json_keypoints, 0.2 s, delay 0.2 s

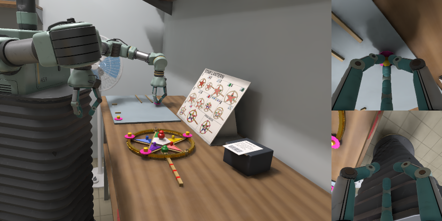R 267 -60 149, 0 0 -100, -89 -46 0, 31, tips 0 -24 147, 20 12 146, -21 12 146. L 380 623 41, 0 0 -100, 96 29 0, 10, tips 0 12 146, 11 -6 146, -12 -7 146. Base. Camera 698 -838 418, -17 94 -28, 98 19 6
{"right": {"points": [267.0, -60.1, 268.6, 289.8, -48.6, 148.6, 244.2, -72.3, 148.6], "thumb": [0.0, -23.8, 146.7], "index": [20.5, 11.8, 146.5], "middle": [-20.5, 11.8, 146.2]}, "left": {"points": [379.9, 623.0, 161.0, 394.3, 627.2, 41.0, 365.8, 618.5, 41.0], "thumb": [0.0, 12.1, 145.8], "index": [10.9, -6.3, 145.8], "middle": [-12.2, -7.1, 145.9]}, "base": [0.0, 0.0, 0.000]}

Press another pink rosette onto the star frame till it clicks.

{"right": {"points": [266.9, -60.5, 268.6, 289.7, -48.8, 148.6, 244.1, -72.6, 148.6], "index": [20.0, 12.1, 146.4], "middle": [-20.1, 11.9, 146.2]}, "left": {"points": [393.3, 563.2, 210.0, 403.1, 566.0, 90.1, 384.0, 560.1, 90.0], "thumb": [0.0, 0.9, 140.1], "index": [-2.2, 1.7, 137.8], "middle": [2.5, 1.0, 137.0]}, "base": [-0.1, 0.2, 0.000]}
